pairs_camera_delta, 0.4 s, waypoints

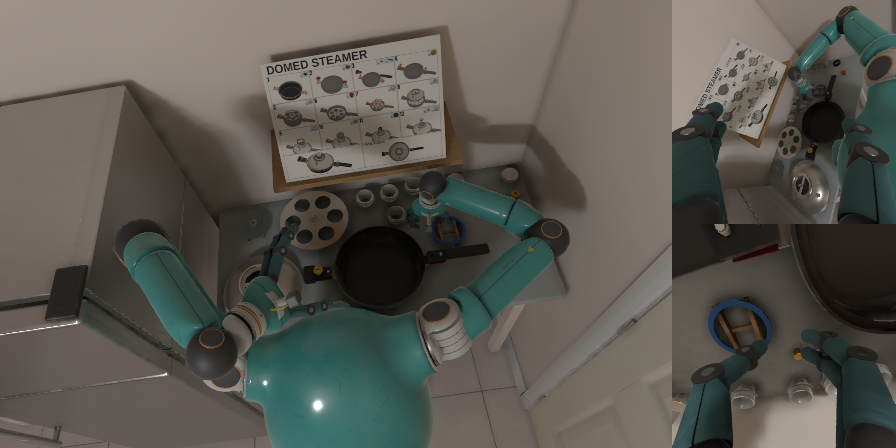R 271 -5 1424, 10 40 91, -99 1 11, 37, tips 0 -27 146, 12 27 146, -12 27 147. L -51 79 837, 53 -44 73, 45 87 21, 126, tips 0 75 145, 12 -74 147, -12 -74 147. Base. Camera 2178, -12 -52 -85

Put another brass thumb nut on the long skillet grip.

R: position x=+149 y=-55 z=+32 rotation rx=+1.8 ry=+8.2 rz=+15.1 grip=+1 thumb thumb_x=+0 thumb_y=-1 thumb_z=+0 index index_x=+0 index_y=+0 index_z=+0 middle middle_x=+0 middle_y=+0 middle_z=+0 | L: position x=+0 y=+0 z=+0 | base forward=+0 left=+0 turn_left=+0.0
